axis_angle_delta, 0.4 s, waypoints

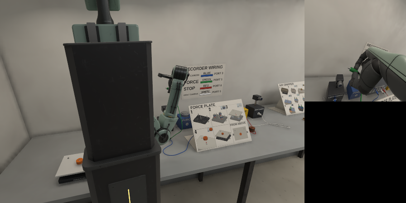R 325 -378 1189, 48 5 -88, 75 -54 38, 1, tips 23 40 128, 26 67 130, 8 54 76, -14 52 68. Base. Camera -604 28 1480, 90 -27 -34, -30 -95 -3

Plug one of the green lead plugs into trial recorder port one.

position: 0.7 -5.8 -4.4; rotation: 0.00 0.47 -0.88 16.0; gripper: 0.0; thumb: 0.1 0.7 -0.3; index: 0.1 -0.8 -0.4; middle: 0.0 -0.1 0.1; ring: 0.0 -0.1 0.0
base: 0.0 0.0 0.0
